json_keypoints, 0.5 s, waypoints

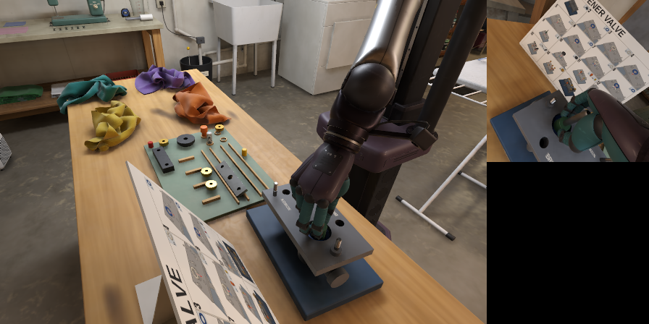R 513 344 107, -1 2 -100, 94 34 0, 19, tips 16 29 124, 24 64 125, 6 63 125, -10 43 56, -22 41 51. Base. Camera 793 585 492, -38 -71 -59, -89 46 1
{"arm": {"points": [514.1, 341.9, 227.1, 494.8, 337.4, 107.1, 531.5, 350.9, 107.1], "thumb": [15.7, 29.4, 123.9], "index": [24.3, 64.0, 125.4], "middle": [5.7, 62.9, 125.0], "ring": [-10.1, 43.2, 55.6], "little": [-21.8, 41.5, 50.6]}, "base": [0.0, 0.0, 0.000]}

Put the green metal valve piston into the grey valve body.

{"arm": {"points": [513.4, 343.5, 228.1, 490.4, 335.9, 108.1, 536.1, 352.6, 108.1], "thumb": [15.5, 23.8, 123.9], "index": [24.8, 69.8, 125.2], "middle": [5.7, 68.4, 124.9], "ring": [-10.2, 43.5, 55.4], "little": [-21.4, 41.5, 50.6]}, "base": [0.0, -0.5, 0.000]}
